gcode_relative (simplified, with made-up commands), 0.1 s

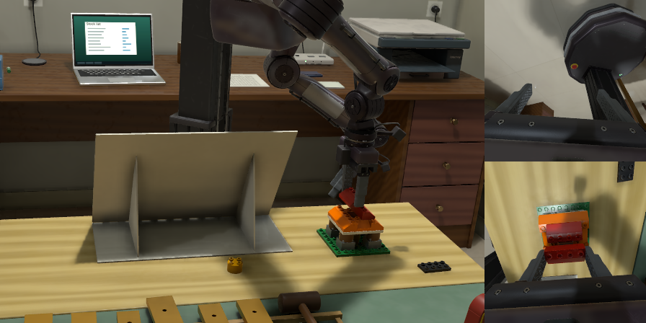R 351 -205 858, 0 0 -100, 59 -81 0, 62. L 185 349 643, -46 -19 -87, 21 -97 10, 110. Base. Camera 642 -1711 1472, -33 88 -34, 93 37 6

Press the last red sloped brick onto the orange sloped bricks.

T1 G91 G1 X0.3 Y-0.4 Z-6.3 A0.0 B0.0 C0.0 S52.9
